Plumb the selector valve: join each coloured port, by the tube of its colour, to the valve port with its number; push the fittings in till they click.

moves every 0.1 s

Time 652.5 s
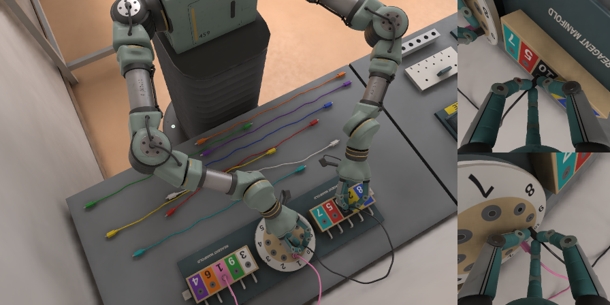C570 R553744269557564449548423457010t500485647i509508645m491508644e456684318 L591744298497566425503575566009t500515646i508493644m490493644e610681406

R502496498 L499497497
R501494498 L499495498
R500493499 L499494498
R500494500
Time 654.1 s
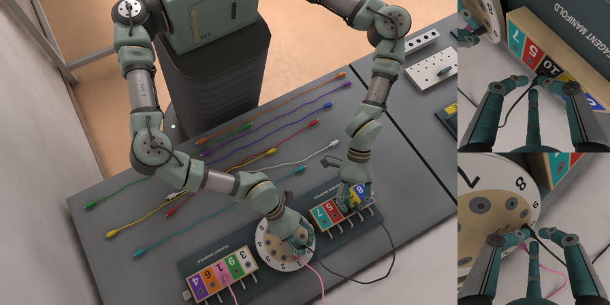C570 R554742268556565449548424456018t500485646i515509648m486509648e457681318 L591742296496567426503574567018t500515647i515490648m485490647e610678405

R493494505500500501500t500501500i498499499 L498495506m501502499
R485488509500499502500t500501500m499501500 L495488513502501499500
R469481514501496506500m499500500 L489481523505503497500m501501500
R454478519502494510500t500499500m500499499e465464496 L481477531509506494500e503484505
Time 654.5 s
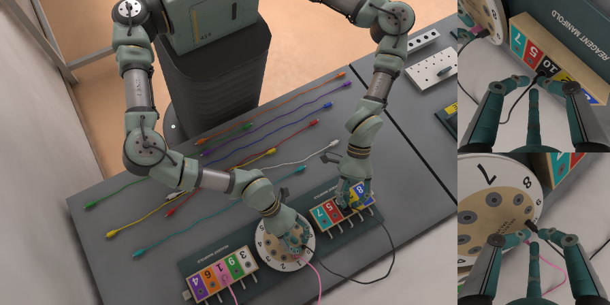C570 R549738271555567451552426457017t500486646i513509647m485510648e453678317 L590739300496569428505572569015t500515646i514492647m486492647e611676407

R440478521502491515500i500499500m502498499 L473478536512508492500t500501500e500463503
R432481523503490518500m502498499 L467481538515510490500
R427485522503488520500 L464484537517511489500
R425488521504487522500 L462488536518511489500
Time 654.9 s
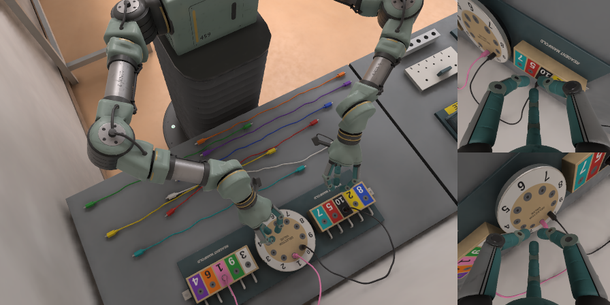C570 R529733277547577457568438462016t500484646i514508647m486508647e438665317 L580733311497580439519560578016t500516646i514492647m487492647e611664408

R425492520504487523500 L461492535519511489500
R425493519504487523500 L461493534519512488500
R425495519504486523500 L460495533520512488500
R425496518504486523500 L459496533520512488500
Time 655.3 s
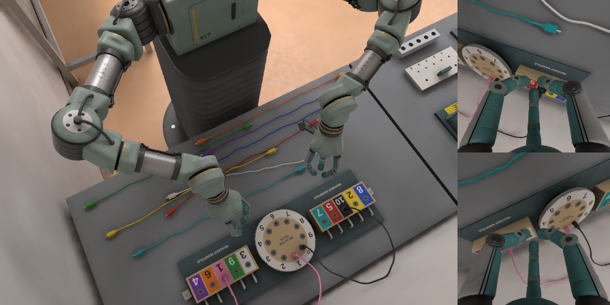C570 R506732283532588466585457470015t500484646i514508647m486508647e424656320 L568732322501590457535540585016t500516646i514492647m487492647e605654403

R425498518504486524500 L459497532520512488500
R426499518504486524500e464496511 L459498532519512488500
R426500518504486524500e466499511 L459499531519512488500
R426501517504486524500e465506511 L459501531519512488500
